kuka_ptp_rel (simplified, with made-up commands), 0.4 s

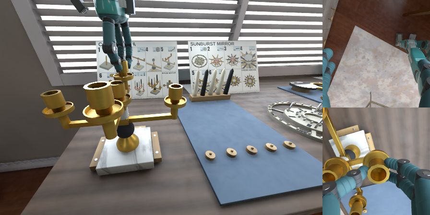R joints 94 54 -66 96 91 -93 100, 505 -144 220, 4 -1 -100, 79 -61 4, 22, tips 0 -19 144, 12 20 146, -12 20 146. L joints 88 137 -54 120 -55 102 -77, 221 468 396, 0 0 -100, 0 -100 0, 126, tips 0 75 145, 12 -74 147, -12 -74 147. Torso joints 463. Base. Head -34 30. Camera 182 -51 276, 72 -48 -50, -56 -83 0

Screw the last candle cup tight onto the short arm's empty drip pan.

R: PTP_REL {A1 0.75, A2 -1.75, A3 -0.74, A4 -2.56, A5 0.49, A6 -1.66, A7 46.61}
R: GRIP(6.8)
R: SET_thumb({thumb_x 0.0, thumb_y -0.9, thumb_z 1.0})
R: SET_index({index_x 0.0, index_y -1.3, index_z -1.1})
L: PTP_REL {A1 -0.06, A2 -0.05, A3 -0.11, A4 0.04, A5 -0.06, A6 -0.07, A7 0.00}
